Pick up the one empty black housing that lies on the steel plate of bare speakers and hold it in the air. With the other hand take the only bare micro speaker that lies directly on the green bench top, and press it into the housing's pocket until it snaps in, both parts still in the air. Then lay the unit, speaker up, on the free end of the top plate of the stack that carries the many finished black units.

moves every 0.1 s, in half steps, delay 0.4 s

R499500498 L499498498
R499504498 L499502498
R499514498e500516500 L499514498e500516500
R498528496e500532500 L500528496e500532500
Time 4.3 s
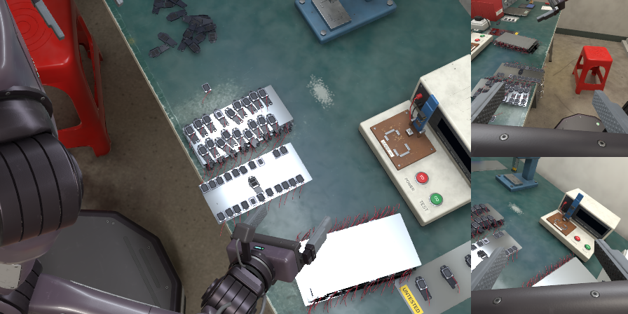C565 R526804359550539578584457468110e422758317 L437792445554539425419502442110e361693490

R498540496e500540500 L500540496e500542500
R501550497e504542500 L499548498e503548501
R501548497e504542500 L499548498e503548501
R499540498e500540500 L499540498e500542500
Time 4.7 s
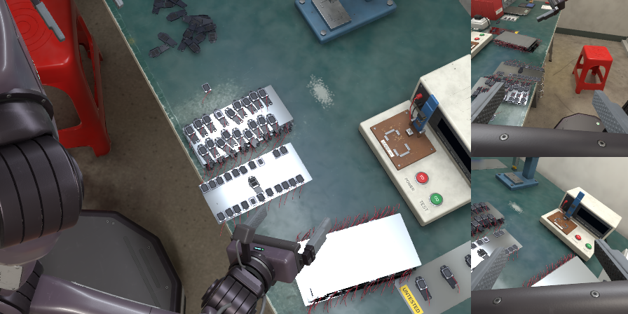C565 R526808359550539577584457468110e422761317 L437796445554539425419502442110e361697490

R498536496e500540500 L498538496e500538500
R498540496e500540500 L498538496e500540500
R499538498e500540500 L499536498e500538500
R499540498e500540500 L498540496e500540500
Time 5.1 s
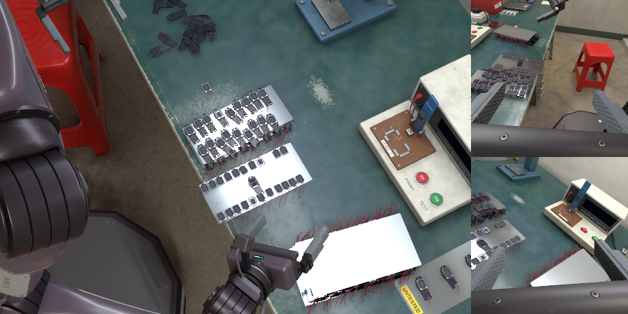C565 R526819359550539577584457468110e422770317 L437806445554538425419502442110e362707490

R499540498e500540500 L501538497e500540500
R499538498e500540500 L499536498e500538500
R498530496e498540501 L499530498e497532499
R498516496e498530501 L499516498e496522500
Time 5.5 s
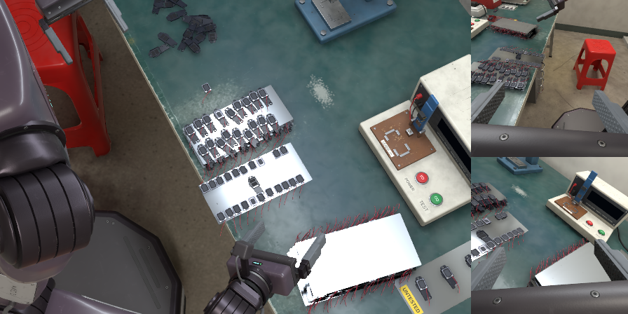C565 R526828359550539577584457468110e422779317 L437815445554538425419502442110e362716490

hold
L498500496
hold
hold
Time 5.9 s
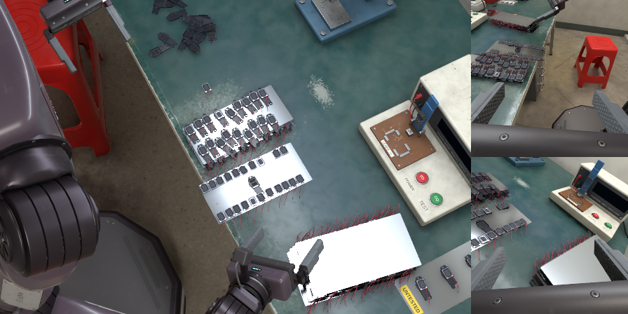C565 R526834359550539578584457468110e422788317 L437822445554538425419502442110e361723490

hold
L517502485503500501460
L537506471505502502460
L555508458506504504460
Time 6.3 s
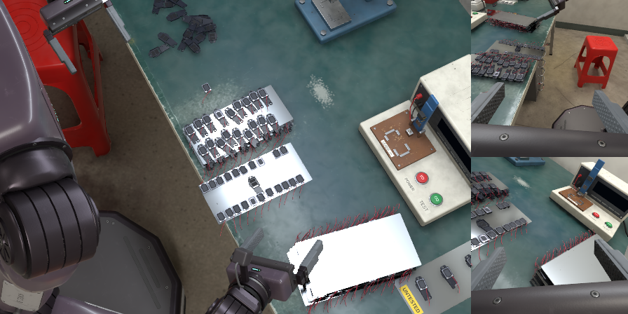C565 R526834359550539577584457468110e421788317 L437822445554539425419502442110e361723490

L568510452507504505500
L572512448508502507500
L576512446509502505460
R499500498 L577512443509504505460e552554502
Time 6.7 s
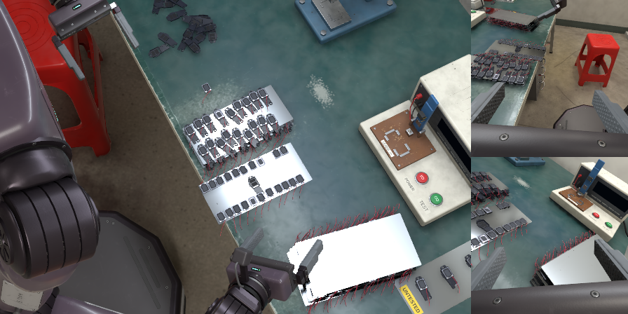C565 R526834359550539577584457468110e421788317 L445823440552541425418502443110e364728490

L577512443510504506469e560552500
L576512446510504506500
L576512446509504505500
L578512445509502505500
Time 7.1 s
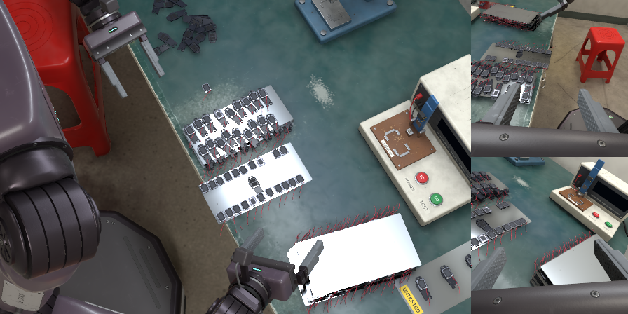C565 R526834359550539577584457468110e421788317 L462826428549548427416502446057e373740491

L578512445510502506500
L575512444510504506500
L576512446509504505500
L576512446507504505500
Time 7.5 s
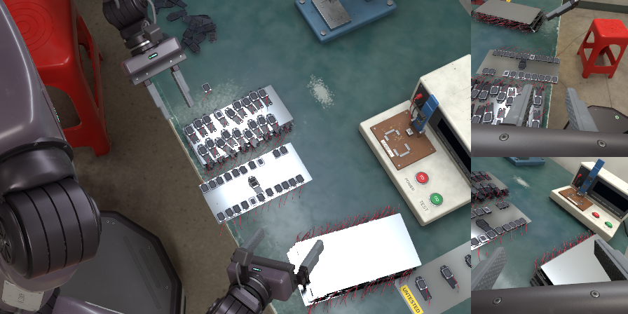C565 R526834359550539577584457468110e421788317 L479829416544555429415502448040e388751488

L574512447507504505500
L572514448509502505500
L567520450509502505500
L554532459506502504500
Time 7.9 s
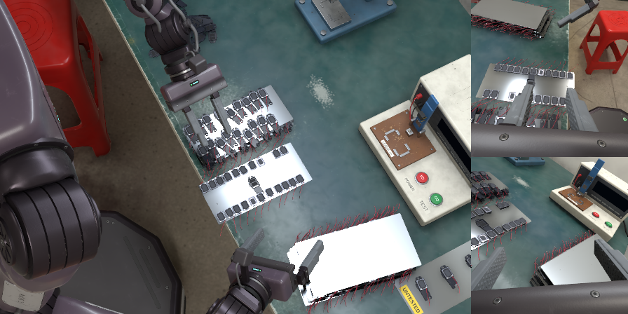C565 R526834359550539577584457468110e421788317 L497832403539561431413500451040e407760482

L537542471505502502500
L518544482
L506544490
L500538496
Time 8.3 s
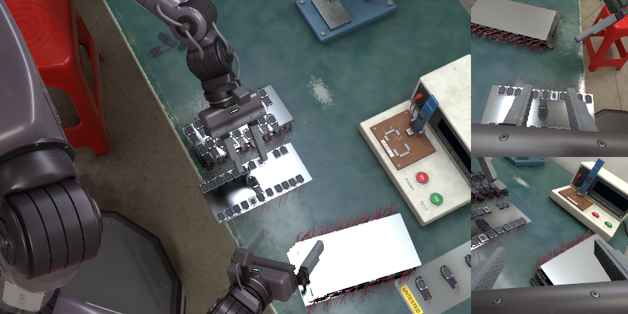C565 R526835359550539577584457468110e421788317 L512838393535566434412500453040e425764471

L499526498
L497514499
hold
hold
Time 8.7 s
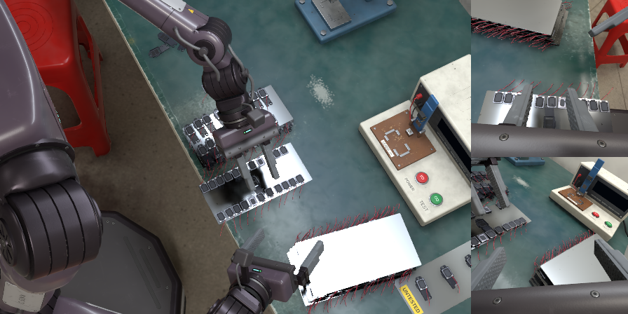C565 R526835359550539577584457468110e421787317 L515848390535567434412500453040e430767464

hold
hold
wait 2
L498496501
hold
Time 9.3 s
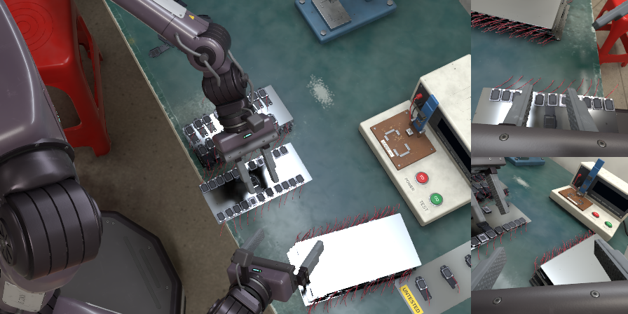C565 R526835359550539578584457468110e421788317 L515850390535567434412500453040e430767463

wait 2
R491506518495492509460 L495500503500498500494
R484514536491486518460 L492502506
R481516544489482523460 L492504506
R480516545489480523500 L494504505497498499500
R480518545489482523500 L495504507
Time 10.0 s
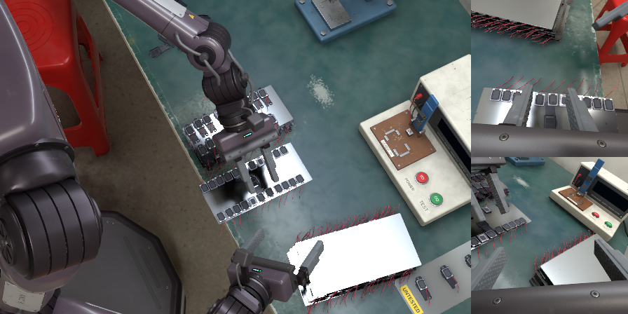C565 R526835359549540578585458468110e422788317 L515849390535567435412500453040e430767464

R478518546489482523460 L493502508
R477516544487480524460 L492502506
R479516543487480524460 L492502506499498498500
R479520543487482524460 L493504508
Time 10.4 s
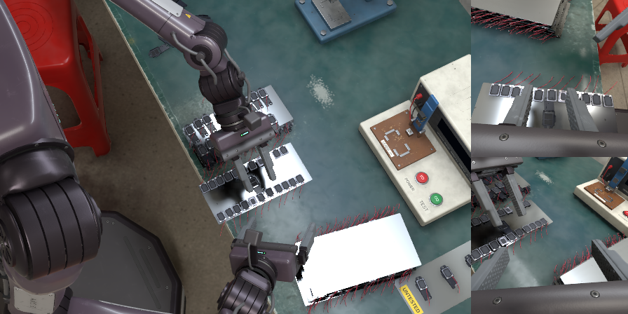C565 R522839369530553579594471484089e430790315 L514851391536566434412500452040e428768465

R479524543489482523462 L493504508497498499500
R483532539493486517500 L492502506
R491538531495492509500 L492502506
R492538521
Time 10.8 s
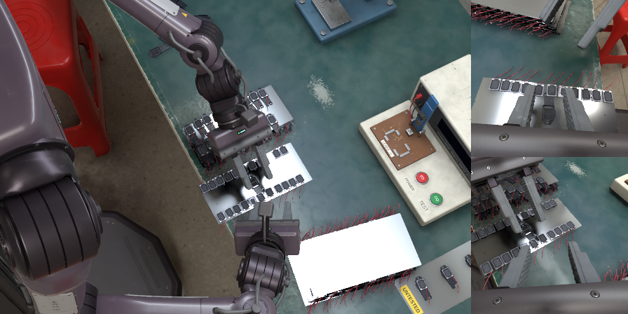C565 R518843379507564577599489500031e441791315 L512851393537566435413500451034e426768466

R494534512
R498524505
R501516502
R500510500
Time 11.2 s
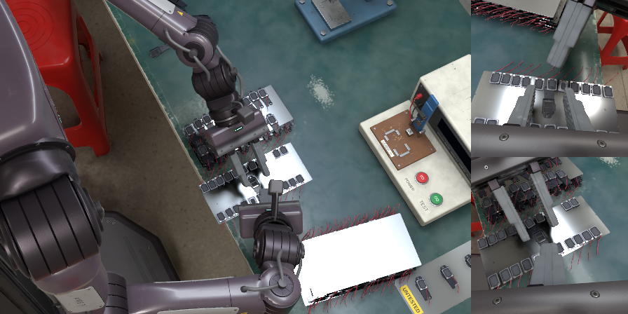C565 R515851388493568573600500509000e449791318 L511852394538565434413500450034e425768466

R497504499
R497502499
R497502499
R498502501
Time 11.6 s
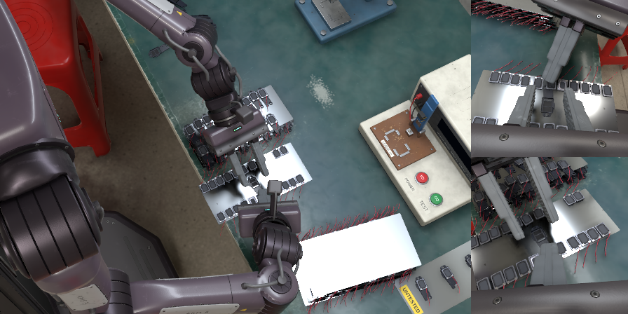C565 R515857389493568573600500509000e450791319 L511852394538565434413500450034e425768466

hold
hold
hold
hold
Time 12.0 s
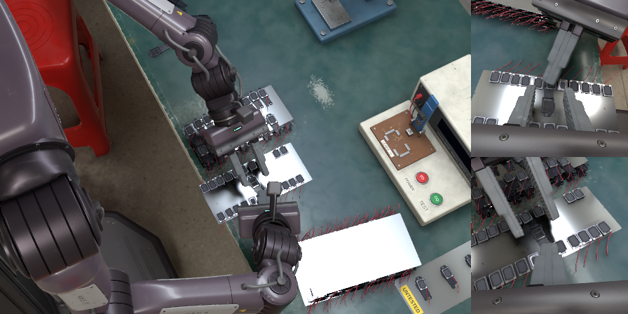C565 R515857389494568573600500509000e449791319 L511852394538565434413500450034e425768466

L498512501500498500497
L498522501
L497524499500498500500
L499516498
L498508501
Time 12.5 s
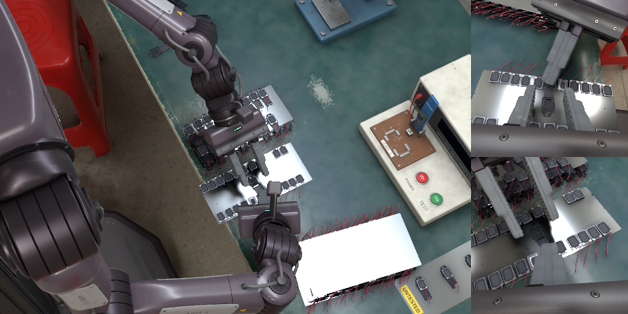C565 R515857389494568573600500509000e450791319 L511852394538565434413500450034e425769466

L498502501
hold
L497500499500500500497
hold
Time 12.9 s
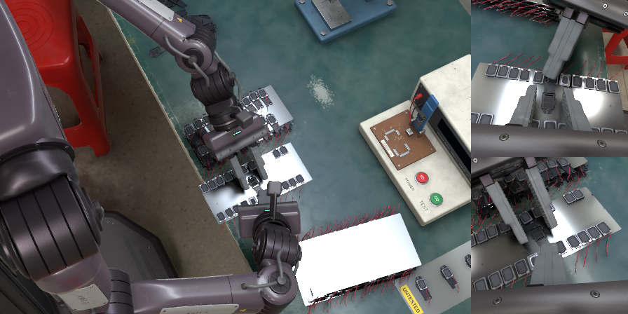C565 R515857389494568573600500509000e450791319 L511857394539565434414500449031e426770464

L498498501500500500497
hold
L500498500499500498497
hold
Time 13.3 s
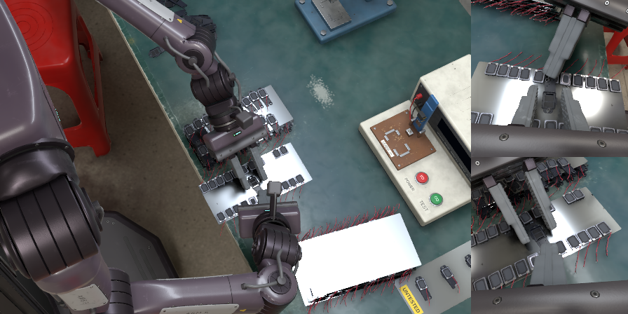C565 R515857389494568573600500509000e450791319 L511858394539565434414500449028e426770464

L497498499502500499497
L497498499
L498498501500500500497
L498500501
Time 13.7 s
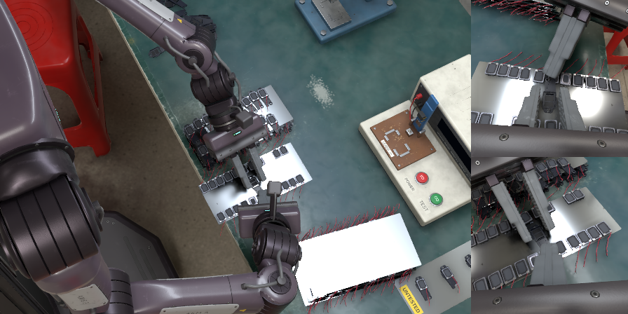C565 R515857389494568573600500509000e450791319 L511857395539564434414500449022e426770464

L498500501500500500497
hold
L497498499
L495490504
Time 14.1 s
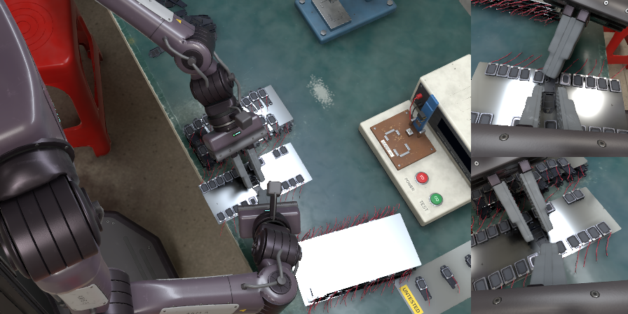C565 R515857389494568573600500509000e450791319 L511857395539565435414500449017e425770464

L492480511
R497502499 L491474513
L492474511
L496482506
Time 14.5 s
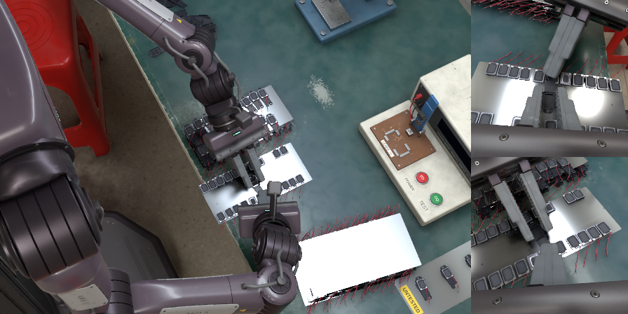C565 R515857389494568573600500509000e450791319 L511857395539565435414500449017e425770464

hold
hold
hold
hold
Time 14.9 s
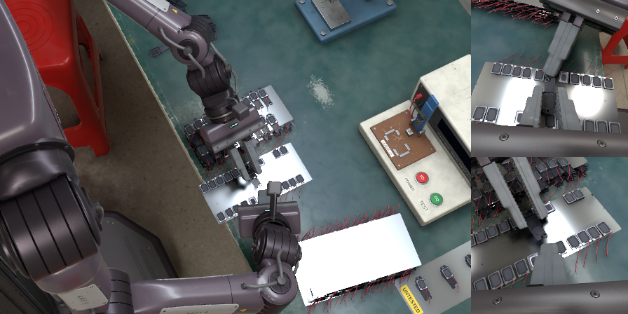C565 R515857389494568573600500509000e450791319 L510852397539565435414500449017e423768468

L497472499
R496500497 L498446501500498500500
R497490495 L500440509501486502500
R498474492500500500540 L500444513502476504500
R496454495506504499540 L499454516502470504500
